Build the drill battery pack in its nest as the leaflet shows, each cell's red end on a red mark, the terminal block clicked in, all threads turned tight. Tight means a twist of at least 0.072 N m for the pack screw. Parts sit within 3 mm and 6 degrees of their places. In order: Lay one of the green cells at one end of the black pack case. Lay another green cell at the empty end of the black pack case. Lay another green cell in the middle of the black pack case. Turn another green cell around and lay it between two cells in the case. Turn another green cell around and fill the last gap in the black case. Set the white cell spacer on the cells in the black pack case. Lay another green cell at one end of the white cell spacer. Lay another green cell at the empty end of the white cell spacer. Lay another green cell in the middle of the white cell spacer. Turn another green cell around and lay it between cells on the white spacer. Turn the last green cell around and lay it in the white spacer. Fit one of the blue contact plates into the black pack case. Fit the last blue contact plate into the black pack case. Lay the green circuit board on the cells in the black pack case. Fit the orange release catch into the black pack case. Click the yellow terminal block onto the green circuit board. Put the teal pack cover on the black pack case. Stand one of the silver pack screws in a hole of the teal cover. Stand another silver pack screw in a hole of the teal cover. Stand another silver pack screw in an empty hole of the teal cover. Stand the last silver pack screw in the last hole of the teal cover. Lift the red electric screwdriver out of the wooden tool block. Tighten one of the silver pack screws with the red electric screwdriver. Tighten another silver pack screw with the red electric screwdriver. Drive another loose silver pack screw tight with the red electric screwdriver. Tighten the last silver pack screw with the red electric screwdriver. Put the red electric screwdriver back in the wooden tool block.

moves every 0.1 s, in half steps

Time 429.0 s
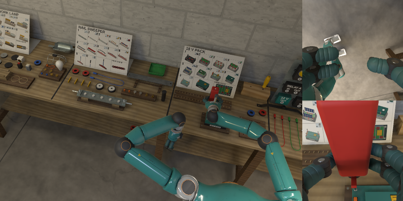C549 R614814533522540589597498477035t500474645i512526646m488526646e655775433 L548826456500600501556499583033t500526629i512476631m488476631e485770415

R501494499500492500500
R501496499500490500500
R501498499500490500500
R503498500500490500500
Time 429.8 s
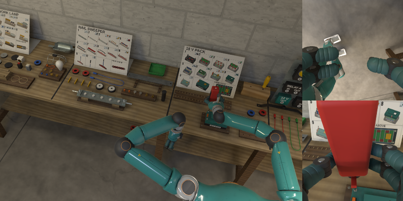C549 R615813533508540591600498492035t500474645i512526646m488526646e664772432 L548826456500600501556499583033t500526629i512476631m488476631e485770415

R500494500
R500494500
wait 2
Rt500538482i500468486m500470488
R500500500
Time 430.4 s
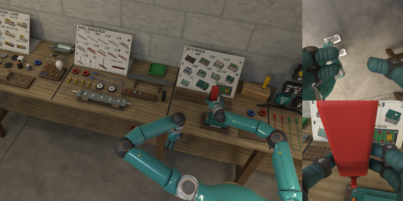C549 R615812533507540591600498493035t500474645i512526646m488526646e665771432 L548826456500600501556499583033t500526629i512476631m488476631e485770415

R500504503
R500508503
R501510501
R500508500
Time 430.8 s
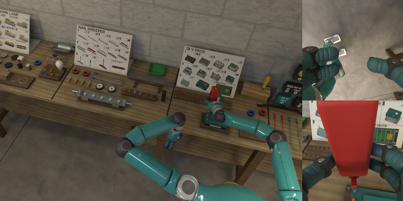C549 R615814534507540591600498493035t500474645i512526646m488526646e665772433 L548826456500600501556499583033t500526629i512476631m488476631e485770415

R500508500
R500508500
R499508499
R499508499
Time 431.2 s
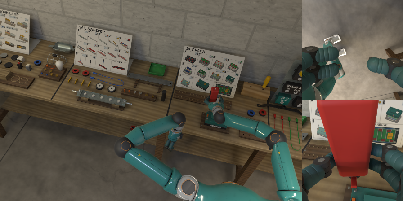C549 R615815534507539592600498493035t500474645i512526646m488526646e665773433 L548826456500600501556499583033t500526629i512476631m488476631e485770415

hold
hold
hold
R500510500
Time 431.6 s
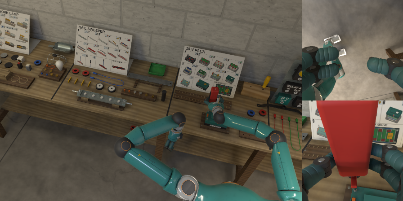C549 R615815534507539592600498493035t500474645i512526646m488526646e665773433 L548826456500600501556499583033t500526629i512476631m488476631e485770415

R500512500
hold
hold
hold
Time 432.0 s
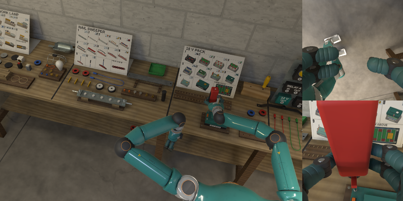C549 R615815534507539592600498493035t500474645i512526646m488526646e665773433 L548826456500600501556499583033t500526629i512476631m488476631e485770415

R500512500
hold
hold
hold
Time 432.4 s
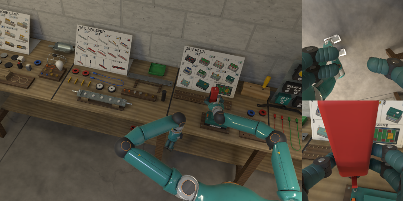C549 R615815534507539592600498493035t500474645i512526646m488526646e665773433 L548826456500600501556499583033t500526629i512476631m488476631e485770415

hold
hold
Rt500536483m500467486
hold
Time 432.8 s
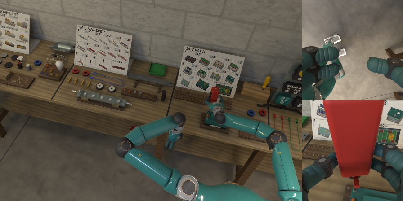C549 R615815534506539592600498495035t500476644i512528647m488528647e666773433 L548826456500600501556499583033t500526629i512476631m488476631e485770415

Rt500534484i500465484
hold
hold
hold
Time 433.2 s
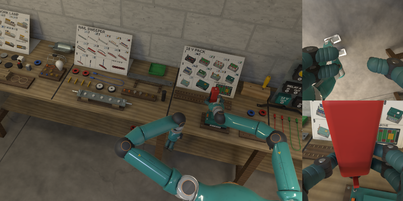C549 R615815534506539592600498494035t500476644i512527647m488528647e665773433 L548826456500600501556499583033t500526629i512476631m488476631e485770415

hold
hold
hold
hold
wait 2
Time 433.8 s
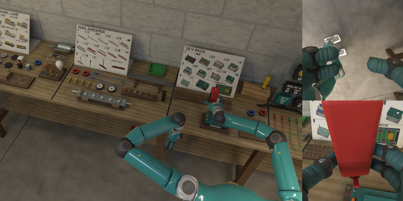C549 R615815534507539592600497494035t500476644i512527647m488528647e665773433 L548826456500600501556499583033t500526629i512476631m488476631e485770415

R500506500
R500500500
R500496500499498501500
R500496500500496500500
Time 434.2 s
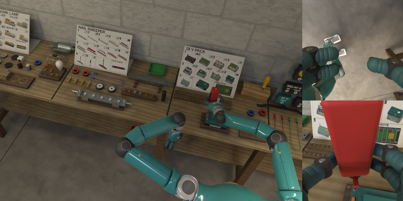C549 R615815534505540592600498495035t500475644i512527647m488528647e666773433 L548826456500600501556499583033t500526629i512476631m488476631e485770415

R500494500501494501500
R501492499501492501500
R501492499500492500500
R501492499500490500500e514490497
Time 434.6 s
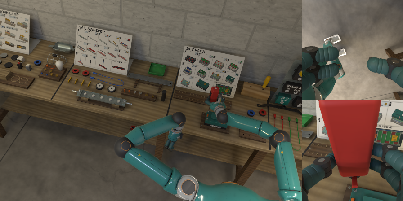C549 R615814534500540592600498501035t500474645i512526646m488527646e669772433 L548826456500600501556499583033t500526629i512476631m488476631e485770415

R501500499500490500500e514492497
R503498500500490500500
R503500500499490501500
R503496500500490500500
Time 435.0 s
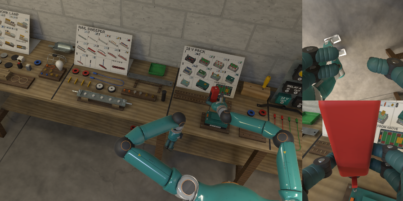C549 R615814534492540591600498509035t500474645i512526646m488527646e672771432 L548826456500600501556499583033t500526629i512476631m488476631e485770415

R500496500500492500500
R500494500
hold
hold
R501498499
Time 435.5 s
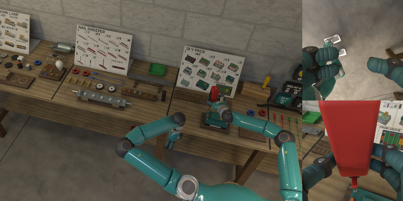C549 R615813534490540591599498512035t500474645i512526646m488527646e674770432 L548826456500600501556499583033t500526629i512476631m488476631e485770415

hold
R501498499
R511494497500504500500
R527488492501510501500
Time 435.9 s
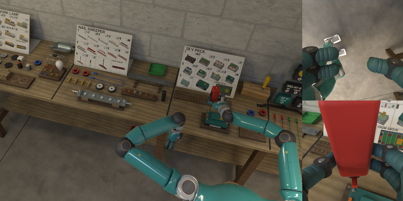C549 R617812533492540591600498509035t500474645i512526646m488526646e674770432 L548826456500600501556499583033t500526629i512476631m488476631e485770415

R557484485501520501500
R585484478501530501500
R601486473501538501500e535476486
R598490473501538501500e529478486
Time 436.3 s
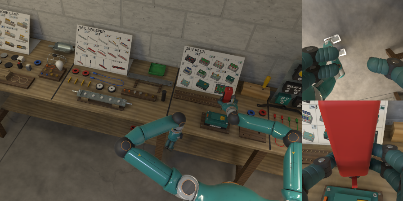C549 R636810528513539591599500486035t500474645i512526646m488526646e682766429 L548826456500600501556499583033t500526629i512476631m488476631e485770415

R574492481501528501500e521484489
R549494488501518499500
R522498493
R506500497500504500500
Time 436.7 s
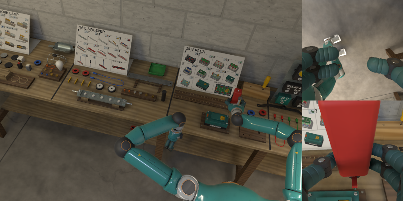C549 R645809526523538590597500475035t500474645i512526646m488526646e685763427 L548826456500600501556499583033t500526629i512476631m488476631e485770415

hold
hold
R498512496
R498524493
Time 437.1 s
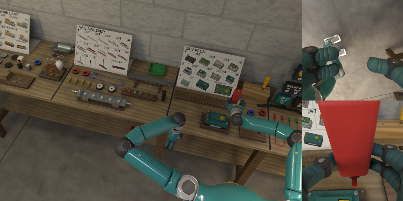C549 R645810525524538589597500474035t500474645i512526646m488526646e685764428 L548826456500600501556499583033t500526629i512476631m488476631e485770415

R498524496
R499512501
R500508500
R501506499
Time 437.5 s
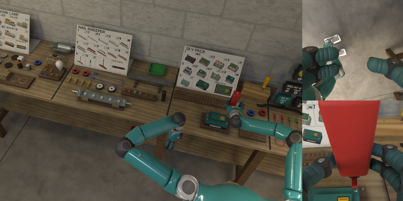C549 R645814525524538589597500475035t500474645i512526646m488526646e685766428 L548826456500600501556499583033t500526629i512476631m488476631e485770415

R501508499
R500510500
R500508500
R500508500
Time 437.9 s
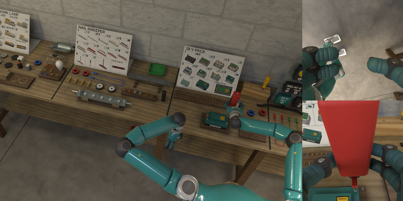C549 R645815525524538590597500474035t500474645i512526646m488526646e685766429 L548826456500600501556499583033t500526629i512476631m488476631e485770415

hold
R500508500
hold
hold
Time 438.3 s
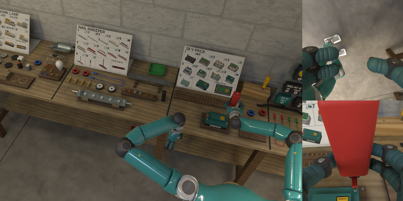C549 R645815525524537590597500474035t500474645i512526646m488526646e685767429 L548826456500600501556499583033t500526629i512476631m488476631e485770415

hold
R500510500
R500512500
hold
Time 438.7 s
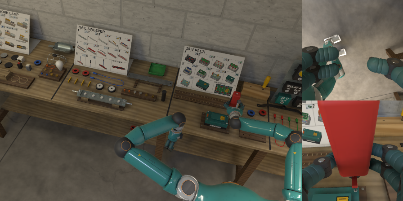C549 R645815525524537590597500474035t500474645i512526646m488526646e685767429 L548826456500600501556499583033t500526629i512476631m488476631e485770415

R500512500
hold
hold
R500512500
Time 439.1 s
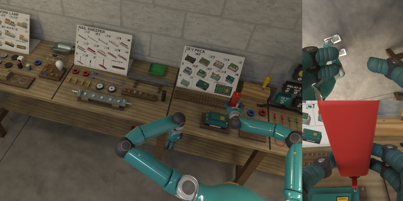C549 R645815525524537590597500474035t500474645i512526646m488526646e685767429 L548826456500600501556499583033t500526629i512476631m488476631e485770415

hold
hold
R500512500
hold
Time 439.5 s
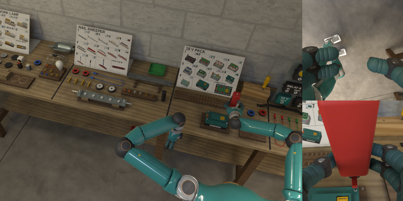C549 R645815525524537590597500474035t500474645i512526646m488526646e685767429 L548826456500600501556499583033t500526629i512476631m488476631e485770415

hold
hold
hold
hold
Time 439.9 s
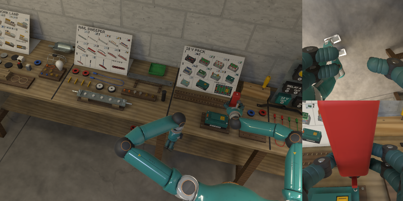C549 R645815525524537590597500474035t500474645i512526646m488526646e685767429 L548826456500600501556499583033t500526629i512476631m488476631e485770415

hold
hold
R499512501
hold
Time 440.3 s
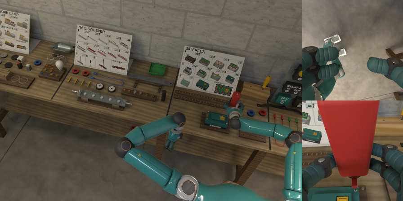C549 R645815525524537590597500474035t500474645i512526646m488526646e685767429 L548826456500600501556499583033t500526629i512476631m488476631e485770415

R500512500
hold
hold
hold
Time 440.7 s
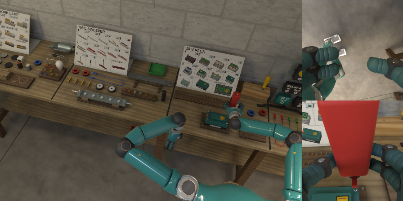C549 R645815525524537590597500474035t500474645i512526646m488526646e685767429 L548826456500600501556499583033t500526629i512476631m488476631e485770415

hold
R501512501
hold
R500512500
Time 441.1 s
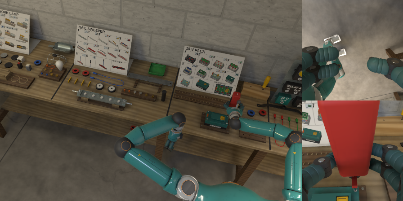C549 R645816525524537590597500474035t500474645i512526646m488526646e685767429 L548826456500600501556499583033t500526629i512476631m488476631e485770415

hold
hold
hold
hold
